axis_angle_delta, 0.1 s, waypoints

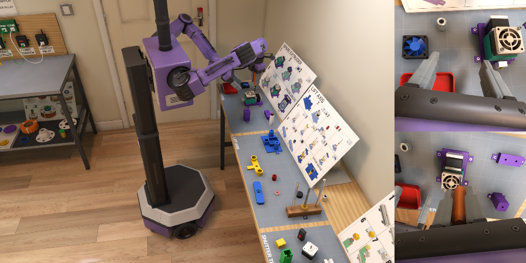R 541 -4 162, 0 0 -100, 13 -99 0, 20. L 497 125 70, 62 -27 -73, -40 -92 0, 70. Base. Camera -204 -1418 1119, 20 74 -64, 95 -30 -5

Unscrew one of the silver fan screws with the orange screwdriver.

right position: 0.0 0.0 0.1; rotation: 0.00 0.00 -1.00 41.5; gripper: 0.0
left position: -0.1 0.0 0.0; rotation: -0.46 0.39 0.80 0.3
base: 0.0 0.0 0.0
